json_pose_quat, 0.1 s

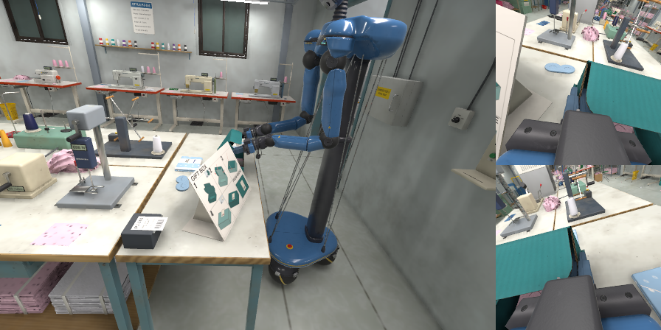R 533 -96 971, 94 0 -34, -1 -100 -4, 6. L 519 143 972, 93 10 -35, 12 -99 4, 6. Base. Camera 431 1356 1487, 0 -90 -44, -100 -3 7
{"right": {"position": [0.533, -0.096, 0.971], "rotation": [0.012, -0.820, 0.017, -0.572], "gripper": 0.006}, "left": {"position": [0.519, 0.143, 0.972], "rotation": [0.019, -0.819, -0.059, -0.570], "gripper": 0.006}, "base": [0.000, 0.000, 0.000]}

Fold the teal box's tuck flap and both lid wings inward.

{"right": {"position": [0.524, -0.088, 0.957], "rotation": [0.019, -0.791, 0.014, -0.612], "gripper": 0.001}, "left": {"position": [0.508, 0.152, 0.958], "rotation": [0.023, -0.787, -0.069, -0.612], "gripper": 0.000}}
